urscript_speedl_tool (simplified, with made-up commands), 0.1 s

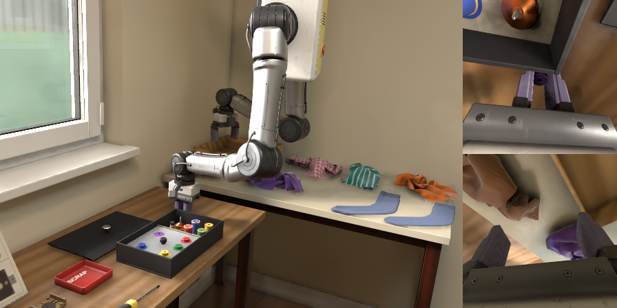R -3 440 1904, -1 100 0, 79 1 61, 94. L -127 599 1442, 0 100 0, -90 0 44, 19. Base. Camera 638, 2 26 97, 100 -6 0

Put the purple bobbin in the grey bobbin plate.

right: speedl(in_tool([0.000, 0.000, 0.000, 0.00, 0.00, 0.00]), a=5)
right: rq_move(0)
left: speedl(in_tool([0.036, -0.004, -0.146, 0.00, 0.00, 0.00]), a=5)
left: rq_move(255)
set_base([0.000, 0.000, 0.00])
